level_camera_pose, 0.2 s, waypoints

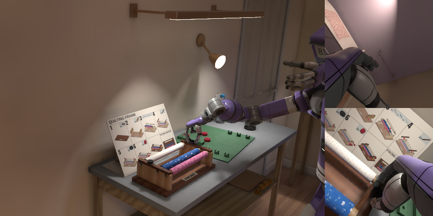R 182 684 1635, 0 100 -1, -86 0 52, 19, tips 15 30 124, 24 64 125, 6 64 125, -10 41 58. L 423 216 1137, -98 0 19, 18 -28 94, 96, tips 15 12 123, 21 -106 124, 4 -106 125, -13 -107 122. Base. Camera 805, 1 30 95, 100 -4 0
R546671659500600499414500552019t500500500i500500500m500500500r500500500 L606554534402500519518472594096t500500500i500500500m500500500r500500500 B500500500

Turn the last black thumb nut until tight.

R545671659500600500450500587004t501510497i499496499m500495498r500501499
